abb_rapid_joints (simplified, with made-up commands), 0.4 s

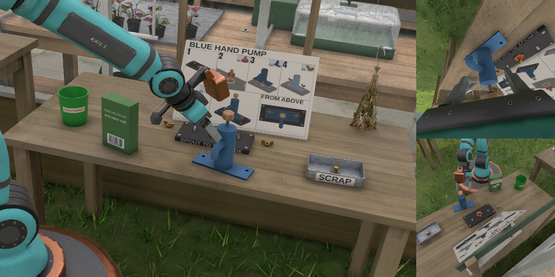R joints 57 -13 138 13 18 -18, 359 -434 773, 39 -47 -79, 77 63 0, 80. Camera -863 -533 1437, 87 7 -49, 12 -99 8
MoveAbsJ [57.3,-12.5,137.7,13.4,17.8,-18.0], v10, fine, tool0;
g_MoveTo 79.6;

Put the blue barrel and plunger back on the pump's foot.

MoveAbsJ [57.1,-10.6,137.1,14.2,16.5,-18.8], v20, fine, tool0;
